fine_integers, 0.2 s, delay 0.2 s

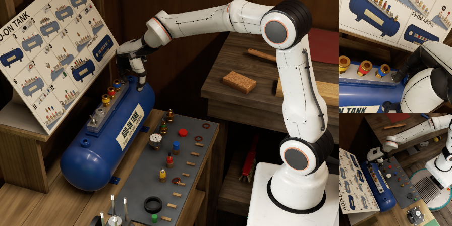R 643 -270 247, 0 -1 -100, 85 -53 0, 31, tips 21 31 176, 20 103 178, 9 62 105, -14 57 93, -31 55 84. Base. Camera 187 1088 1263, 18 -76 -63, -97 -24 1
64270,-27045,24698,27447,15132,-75,3073,2126,3060,17622,2000,10337,17791,884,6191,10531,-1366,5711,9331,-3057,5538,8438,0,0,0

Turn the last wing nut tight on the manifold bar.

66777,-27297,24640,27280,15573,-87,2802,2114,3149,17698,2196,9842,17775,910,6219,10494,-1369,5715,9332,-3034,5536,8450,8,26,6
